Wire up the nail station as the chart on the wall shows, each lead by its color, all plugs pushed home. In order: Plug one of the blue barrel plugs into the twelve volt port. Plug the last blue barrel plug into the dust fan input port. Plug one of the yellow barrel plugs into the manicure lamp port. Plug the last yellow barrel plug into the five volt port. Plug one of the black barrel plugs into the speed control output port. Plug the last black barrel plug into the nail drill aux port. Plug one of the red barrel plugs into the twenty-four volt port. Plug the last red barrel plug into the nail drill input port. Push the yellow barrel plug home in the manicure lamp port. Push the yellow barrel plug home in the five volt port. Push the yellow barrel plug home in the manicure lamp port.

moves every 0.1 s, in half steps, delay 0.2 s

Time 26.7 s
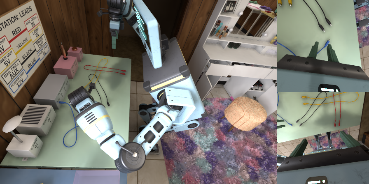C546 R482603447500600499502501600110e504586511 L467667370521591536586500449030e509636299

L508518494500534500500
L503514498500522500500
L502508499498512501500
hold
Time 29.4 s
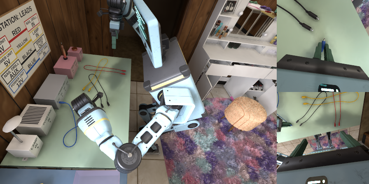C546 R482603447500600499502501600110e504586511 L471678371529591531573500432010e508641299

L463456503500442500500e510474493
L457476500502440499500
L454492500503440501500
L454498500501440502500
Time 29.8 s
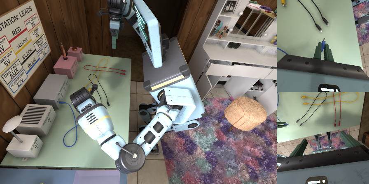C546 R482603447500600499502501600110e504585511 L466668372517591538591500459010e509637298

L451498499500440500500
L450498498500440500500
L451500499500440500500e498488501
L453500498500440500500
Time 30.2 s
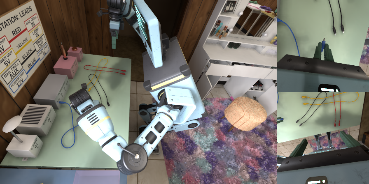C546 R482603447500600499502501600110e504585511 L454667371497591542600499509010e511636297

L452498497500440500500
L452498497500440500500
L453500495500440500500
L454500493500440500500
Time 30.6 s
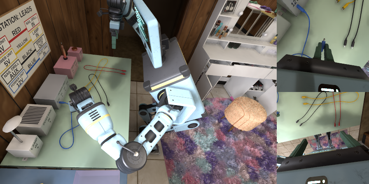C546 R482603447500600499502501600110e504586511 L444666371479591536586499551010e509634299

L454500493500440500500e482486517
L454500493500438500500e477484523
L452500494498440501500e471486529
L452504494498440501500e468492534
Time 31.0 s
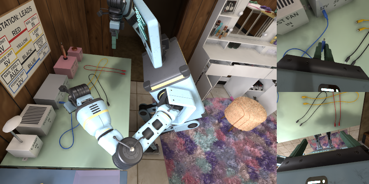C546 R482603447500600499502501600110e504586511 L434666370465591523555499584010e504631303

L453506495501444502500e469490536
L458508495501452502500
L471506496500466500500
L483506497500480500500
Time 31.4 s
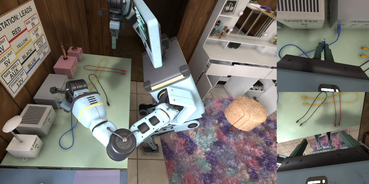C546 R482603447500600499502501600110e504585511 L423667368458591506515500599010e498629310

L492502498500490500500
hold
L497500499
hold
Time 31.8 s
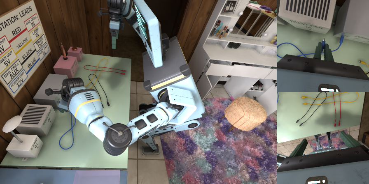C546 R482603447500600499502501600110e504585511 L420668368458591500501500600010e496629313

L500500500
hold
hold
hold
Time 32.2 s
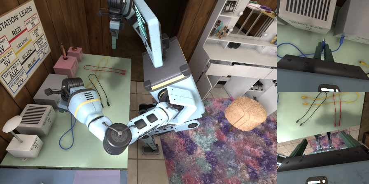C546 R482603447500600499502501600110e504585511 L420668368458591500501500600010e496629313

L497508478500498500500
L495516457
L492522445
L489522445
L485520460
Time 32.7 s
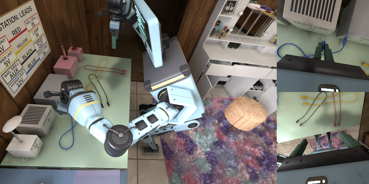C546 R482603447500600499502501600110e504585511 L419670364458591500500500600010e498631311

L481518476
L482514488
L484510494
L483504497
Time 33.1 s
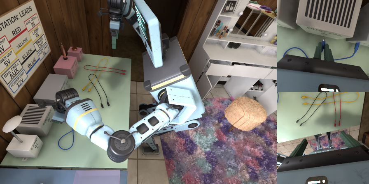C546 R482603447500600499502501600110e504585511 L415675354458591500500500600010e499634308

L481502501
L478500500
L476500500499500503500e491492511
L478500500
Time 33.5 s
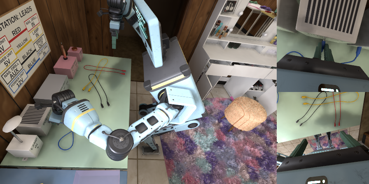C546 R482603447500600499502501600110e504585511 L413676354459591500500500600010e498634310

hold
hold
hold
L497498499501500502500
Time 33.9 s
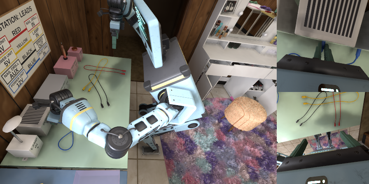C546 R482602447500600499502501600110e504586511 L411676354459591500500500600010e497633311

L504498499500500500500
L507498500
hold
hold
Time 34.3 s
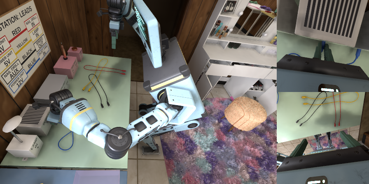C546 R482603447500600499502501600110e504586511 L411676354459591500500500600010e497633310

L506498501501500497520
hold
hold
hold
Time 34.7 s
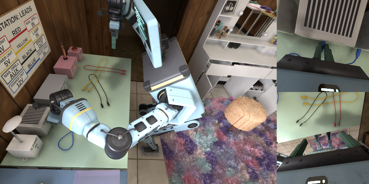C546 R482603447500600499502501600110e504586511 L412676354460592500500500600026e497633310

L502498499
L512476499500498500500
L524452503500492500500
L543440517500478500500
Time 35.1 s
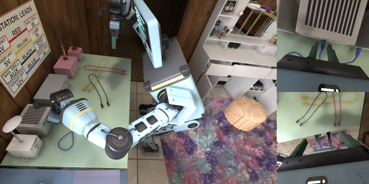C546 R482603447500600499502501600110e504586511 L413674354460592500500500600030e498632310

L557442534500464500500
L547462565500460500500e481468530
L528486595500464500500e460474559
L517504610500466500500e449482578
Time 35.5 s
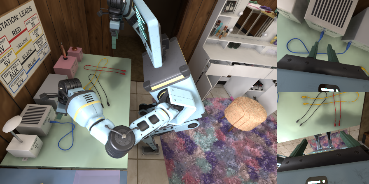C546 R482603447500600499502501600110e504586511 L423662361460591491478500597030e497626312

L513508612500468500500e450484587
L512508610500468500500
L512506610500470500500
L513508612500470500500
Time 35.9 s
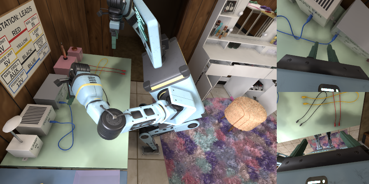C546 R482603447500600499502501600110e504586511 L426663385464591481454500589030e487623330

L514508609498470501500
L515508611498468501500e481498617
L513510607501468502500e488494622
L513516598501464502500e499490619
